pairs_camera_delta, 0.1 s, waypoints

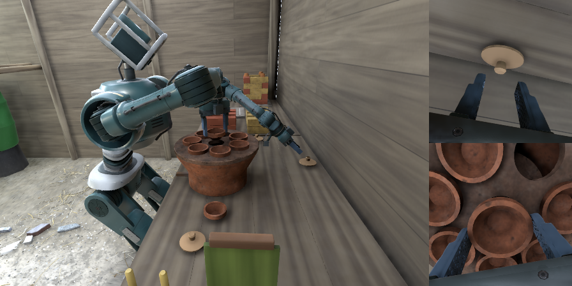R 4 -47 904, 5 92 38, 91 -20 37, 77. L 390 28 1062, 74 65 19, 10 -38 92, 40. Base. Camera 527, -5 -92 -38

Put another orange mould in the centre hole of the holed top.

R: position x=+2 y=+21 z=+6 rotation rx=+0.5 ry=-0.2 rz=+0.1 grip=-9 | L: position x=+0 y=+0 z=+0 rotation rx=+0.1 ry=-0.2 rz=+0.1 | base forward=+0 left=+0 turn_left=+0.0
